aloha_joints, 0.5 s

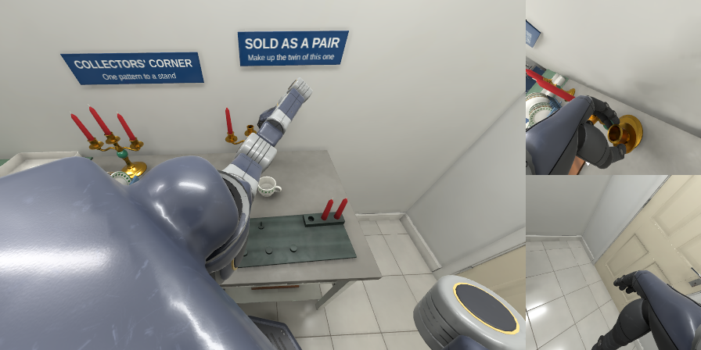R joints -26 72 86 123 -39 -103 -86, 398 -338 192, 0 0 -100, 100 0 0, 96, tips 15 -12 123, 21 106 124, 4 106 125, -13 107 122, -28 104 102. L joints 41 75 -30 28 -8 -97 84, 519 642 186, 0 0 -100, 45 -89 0, 32, tips 15 -23 124, 24 -70 125, 7 -70 125, -10 -40 66, -21 -39 59. Torso joints 621. Base. Head 55 46. Camera 80 68 663, 39 57 -72, 82 -57 0
[0.720, 1.314, -0.532, 0.484, -0.134, -1.692, 1.465, 0.34, 0.015, -0.023, 0.124, 0.024, -0.070, 0.125, 0.007, -0.070, 0.125, -0.010, -0.040, 0.066, -0.021, -0.039, 0.059, -0.458, 1.262, 1.503, 2.154, -0.682, -1.803, -1.505, 1.00, 0.015, -0.012, 0.123, 0.021, 0.106, 0.124, 0.004, 0.106, 0.125, -0.013, 0.107, 0.122, -0.028, 0.104, 0.102, 0.621, 0.000, 0.000, 0.000, 0.962, 0.804]

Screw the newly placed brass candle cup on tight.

[0.719, 1.314, -0.532, 0.484, -0.133, -1.690, 1.463, 0.24, 0.015, -0.025, 0.124, 0.023, -0.064, 0.125, 0.007, -0.063, 0.125, -0.010, -0.041, 0.065, -0.021, -0.039, 0.059, -0.458, 1.262, 1.503, 2.153, -0.682, -1.802, -1.505, 1.00, 0.015, -0.012, 0.123, 0.021, 0.106, 0.124, 0.004, 0.106, 0.125, -0.013, 0.107, 0.122, -0.028, 0.104, 0.102, 0.621, 0.000, 0.000, 0.000, 0.962, 0.804]
